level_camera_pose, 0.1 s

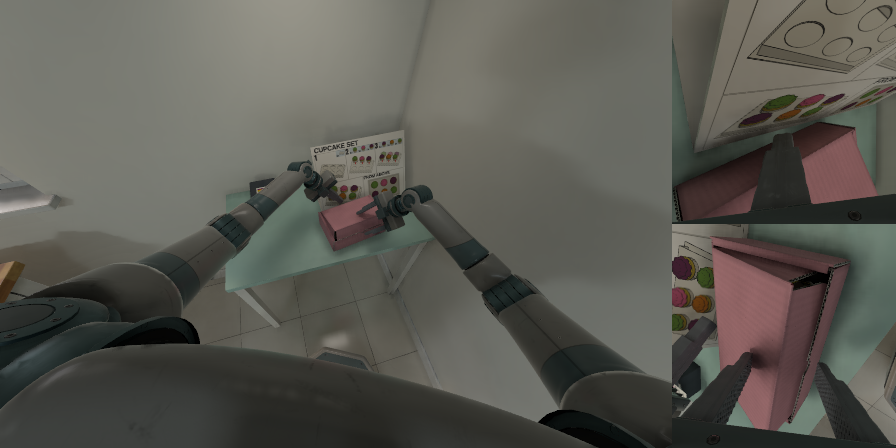R 110 710 509, -49 83 26, 36 47 -81, 75. L 16 743 656, 55 81 21, 75 -59 29, 0. Base. Head 11 54. Camera 825, 0 82 58, 100 0 0
R527677377451583526536547419075 L504686414555581521575441529000 B500500500 E500500

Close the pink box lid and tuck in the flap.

R528682376451583526536547419074 L490679411554578531570438535000 E499500
